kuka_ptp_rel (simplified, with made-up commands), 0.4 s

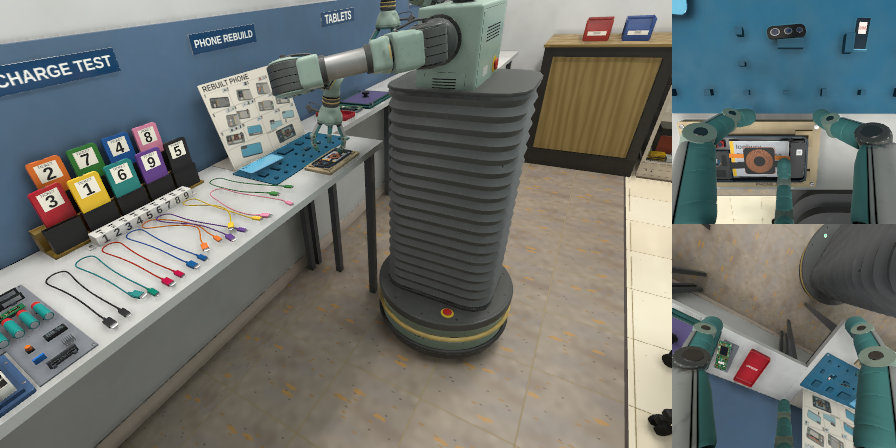R joints 103 53 -76 123 -119 133 114, 379 -247 1081, 0 0 -100, 0 100 0, 142, tips 0 -82 147, 71 41 147, -71 41 147. L joints 83 42 -102 127 -144 95 0, 417 169 839, 17 0 -99, 49 -87 8, 75, tips 0 45 147, 39 -22 147, -41 -23 147. Torso joints 349. Base. Camera -327 1200 1310, 49 -68 -54, -84 -54 -8

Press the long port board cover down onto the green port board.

R: PTP_REL {A1 -0.01, A2 -0.02, A3 -0.04, A4 -0.07, A5 -0.02, A6 -0.01, A7 -0.05}
L: PTP_REL {A1 0.00, A2 -0.06, A3 0.07, A4 -0.55, A5 0.25, A6 -0.21, A7 -0.39}
L: GRIP(60.5)
L: SET_middle({middle_x 1.0, middle_y 1.0, middle_z 0.0})
